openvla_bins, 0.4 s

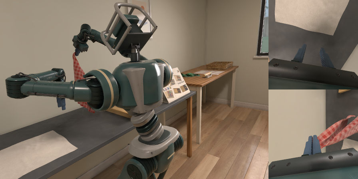R -404 -251 1222, -49 56 67, 62 76 -18, 2. L -447 105 1072, -3 94 34, -73 -25 63, 44. Base. Camera 1336, -8 -97 -25

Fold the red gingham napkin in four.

126 162 137 131 122 119 12 128 128 128 128 128 128 101 128 128 128
